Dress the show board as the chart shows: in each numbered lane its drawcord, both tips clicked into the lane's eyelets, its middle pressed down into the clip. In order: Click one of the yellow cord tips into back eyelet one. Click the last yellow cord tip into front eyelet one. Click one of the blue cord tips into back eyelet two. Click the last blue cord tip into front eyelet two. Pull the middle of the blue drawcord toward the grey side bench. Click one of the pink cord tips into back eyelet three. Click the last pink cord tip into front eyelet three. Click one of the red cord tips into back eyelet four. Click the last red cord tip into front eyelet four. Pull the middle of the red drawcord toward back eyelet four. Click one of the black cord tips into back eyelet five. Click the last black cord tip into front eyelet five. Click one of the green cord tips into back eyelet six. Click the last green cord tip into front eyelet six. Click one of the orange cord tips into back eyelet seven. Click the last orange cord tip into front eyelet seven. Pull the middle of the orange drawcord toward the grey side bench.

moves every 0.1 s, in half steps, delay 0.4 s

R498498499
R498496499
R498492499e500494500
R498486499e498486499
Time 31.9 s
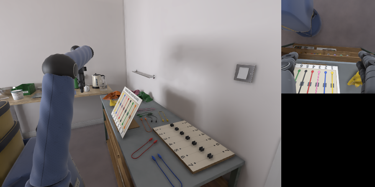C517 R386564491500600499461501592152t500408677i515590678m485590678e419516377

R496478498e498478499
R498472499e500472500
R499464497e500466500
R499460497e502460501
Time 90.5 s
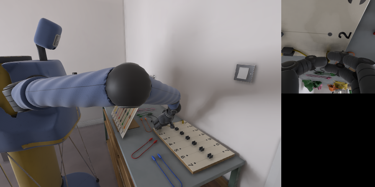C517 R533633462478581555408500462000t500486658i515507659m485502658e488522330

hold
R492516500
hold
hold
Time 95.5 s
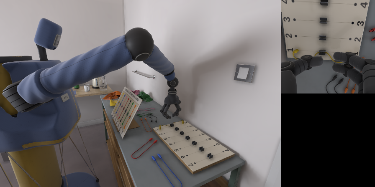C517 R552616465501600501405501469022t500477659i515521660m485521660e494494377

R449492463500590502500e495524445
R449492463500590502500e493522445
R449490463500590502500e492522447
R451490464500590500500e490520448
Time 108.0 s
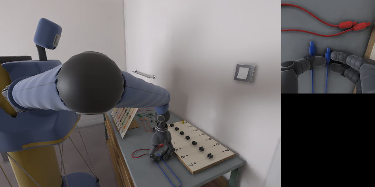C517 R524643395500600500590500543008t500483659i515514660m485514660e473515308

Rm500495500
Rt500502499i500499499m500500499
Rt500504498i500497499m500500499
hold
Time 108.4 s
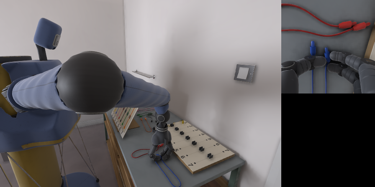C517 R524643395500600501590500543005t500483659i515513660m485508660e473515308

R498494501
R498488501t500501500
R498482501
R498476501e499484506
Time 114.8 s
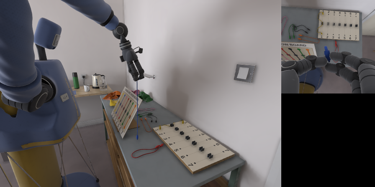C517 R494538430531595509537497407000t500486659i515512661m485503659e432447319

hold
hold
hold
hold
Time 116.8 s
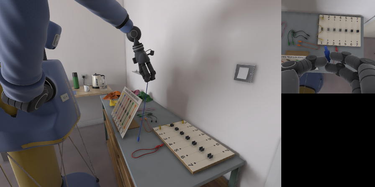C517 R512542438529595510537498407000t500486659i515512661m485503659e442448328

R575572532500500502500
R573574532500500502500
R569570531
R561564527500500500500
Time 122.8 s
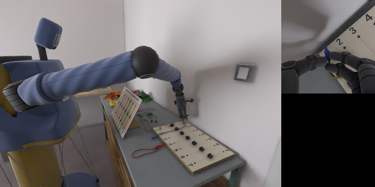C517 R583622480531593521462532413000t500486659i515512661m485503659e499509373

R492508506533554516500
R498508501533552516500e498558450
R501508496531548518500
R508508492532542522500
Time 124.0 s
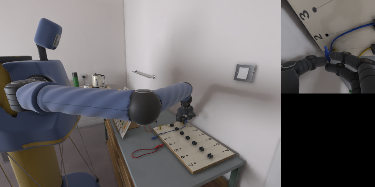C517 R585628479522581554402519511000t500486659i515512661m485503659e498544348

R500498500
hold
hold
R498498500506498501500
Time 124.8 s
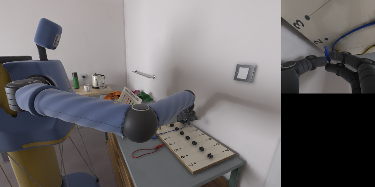C517 R586629477524574563403511523000t500486659i515512661m485503659e495554339

R498502500511494507500
R496502499511494507500
R497502497509494506500
R499502496507496504500
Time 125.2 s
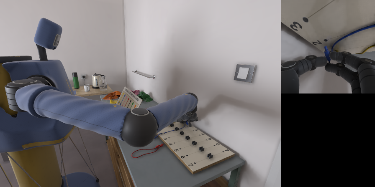C517 R586630477518570569402506520000t500486659i515512661m485503659e494557338

R499504496507496504500
R499508494
R500508492
R500506490
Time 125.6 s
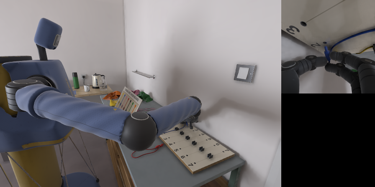C517 R586631476512566574401500517000t500486659i515512661m485503659e493560337

R500502490
R501498488
R499498485499498498500t500502499
R499498485e497494495
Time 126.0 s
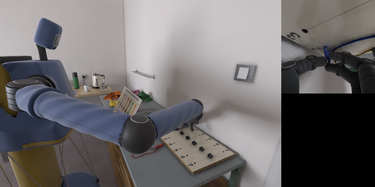C517 R586633474510564576401498515000t500486659i515512661m485503659e493562337

R499498485500498498500e501494496
R502500484i500496498
R501502486499500498500t500503498
R500506490490500500500
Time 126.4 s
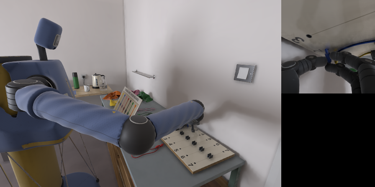C517 R587633472510564576401499514000t500486659i515513661m485503659e492562335

R499508496483500502500
R498512501481500504500
R498514501479500503500
R496518499479500503500
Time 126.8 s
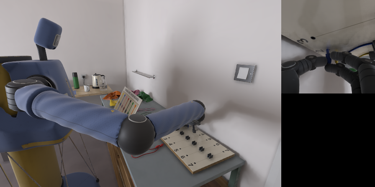C517 R587633469511564576401500514000t500486659i515513662m485503658e492560334

R499520498479500503500
R499524498483500504500
R496526499489500504500
R495530497493500503500
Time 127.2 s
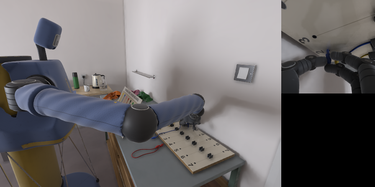C517 R587633469510574567401501514000t500486659i515513662m485502657e495554339

R493532496
hold
hold
hold
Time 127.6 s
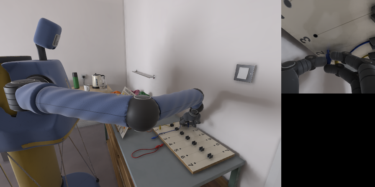C517 R587633469509580560401501513000t500485659i515513661m485501655e497549345

hold
R496518499
R498506501
R496500499
R495496495
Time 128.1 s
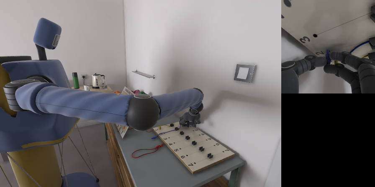C517 R587633469509580559401501513000t500485659i515513661m485500654e497548346

R494498492
R495504497
hold
R500506502
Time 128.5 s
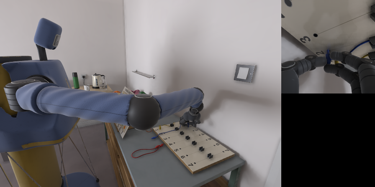C517 R587633469508581559401500513000t500485659i515513661m485501656e497548346

R499506504
R499506504
R497506505
hold
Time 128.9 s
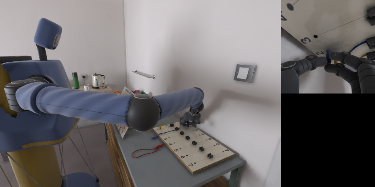C517 R587632468508580559401500513000t500486659i515511660m485502658e497548345

R495506505
R493506503
R492506500
R495506497
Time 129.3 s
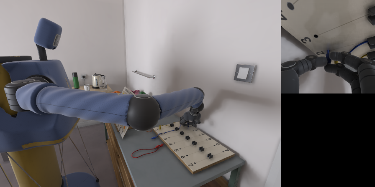C517 R587632468508581559401500513000t500486659i515511660m485502658e497548345

R499506496
R501506496
R502506499
R504508501
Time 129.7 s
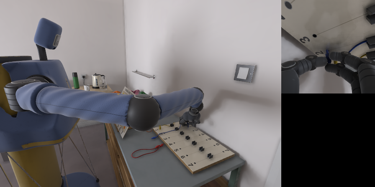C517 R587632469508580559401500513000t500487659i515511660m485503659e497548345

R505508505
R502508509
R495506511m500500501
R489508510
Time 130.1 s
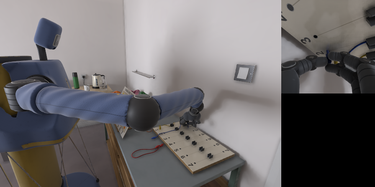C517 R587632468508580559401500513000t500487658i515509659m485503658e497548345

R491512502
R496518493
R495522495
R494528499
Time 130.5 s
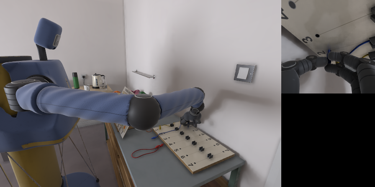C517 R588632469508580559401500513000t500488658i515508658m485503658e497548346

R498532501
R500534498498502501500
R499534498
R497532497
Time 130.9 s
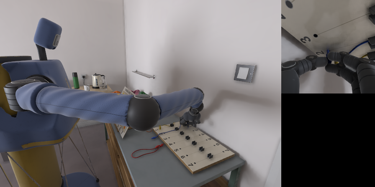C517 R587633469508580559401501513000t500487658i515507658m485504658e497548346

R495532497
R495532497500500502500
R497532495
hold
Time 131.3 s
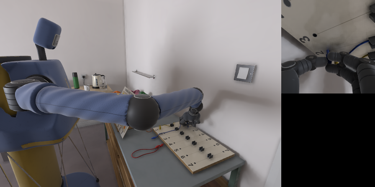C517 R587633470509581559401501514000t500487658i515507657m485504657e498548346

R497530495
R498522493
R500514492
R500512492
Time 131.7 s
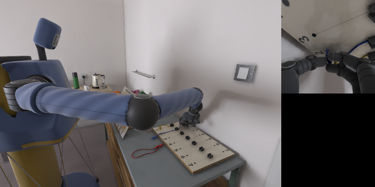C517 R587633470509581559401501513000t500487658i515507656m485505658e497549346

R500514492
R499520494
R499526498
R496532499
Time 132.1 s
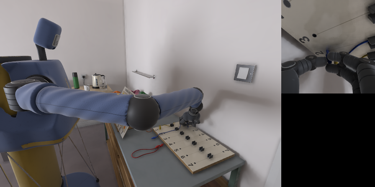C517 R587633469508581558401501513000t500487658i515507657m485504657e497548346

R496536501
R494536501
R493536503
hold
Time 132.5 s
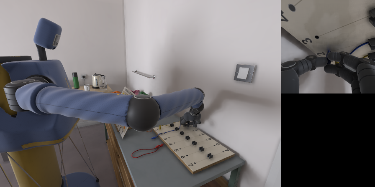C517 R588633468509580559401501514000t500487658i515508658m485501655e497548346

R493534503
hold
hold
R495528497
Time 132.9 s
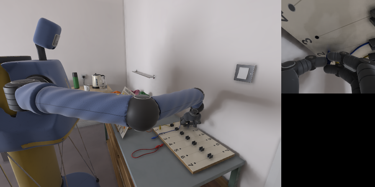C517 R588633468509580559401501514000t500486658i515507657m485500654e497549346

R496522493
R496514493
R493506494
R493502496502500500500
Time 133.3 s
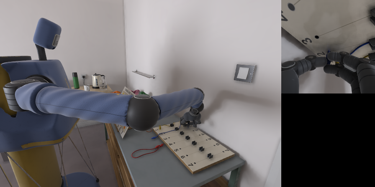C517 R588633468509581559401501514000t500486658i515507657m485500654e497549346

R495500497
R495498497504500499500
R497498497504500499500e496506491
R497500495e501502494
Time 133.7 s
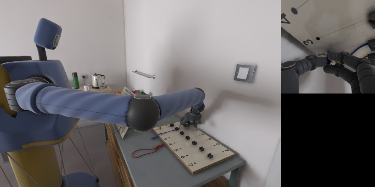C517 R588633467508581559401500514000t500487658i515508659m485500654e497548345

R499500496
R499500494t500502499
R501502494
R501504494504500499500
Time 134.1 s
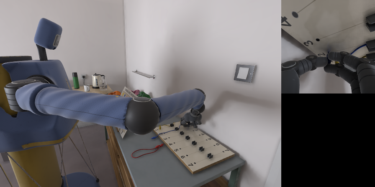C517 R588632465509579561401500514000t500488658i515508659m485501656e496549342

R501504496506500499500
hold
R498502501502500499500
hold
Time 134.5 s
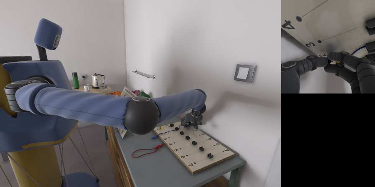C517 R588632464509579561401500514000t500488658i515508659m485501657e496548341

hold
hold
hold
hold
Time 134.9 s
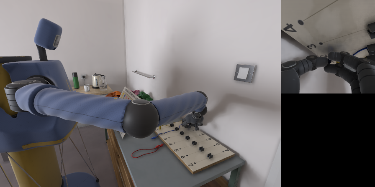C517 R589632463509577563401500514000t500488658i515508659m485501657e495550339

hold
hold
hold
hold
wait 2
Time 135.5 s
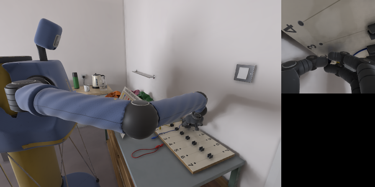C517 R589633463509577564401500514000t500488658i515508659m485501657e495550339

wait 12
R496500507498498501500
R493500511496498501500
R492498515496500501500
R493496511496500501500
R493496511494500501500m500500501
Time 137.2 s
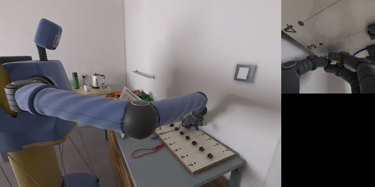C517 R589633463509577564401500514000t500488658i515508659m485501657e495550339

R493498511i500499500
R493500511494500499500
R494500507494500501500i500500501
R496500509
